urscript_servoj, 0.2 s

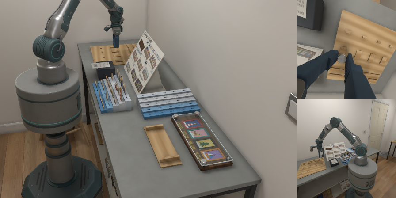R joints -50 39 93 9 43 38, 403 493 142, -2 14 -99, -10 98 14, 24. Torso joints 194. Base. Camera 313 -1606 974, 14 84 -52, 99 -14 3
servoj([-0.8775, 0.6741, 1.6314, 0.1604, 0.7427, 0.6601])
rq_move(187)
set_torso([0.194])
set_base([0.000, 0.000, 0.0000])

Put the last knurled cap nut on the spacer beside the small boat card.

servoj([-0.8752, 0.6706, 1.6361, 0.1642, 0.7402, 0.6553])
rq_move(197)
set_base([0.003, -0.022, -0.0001])
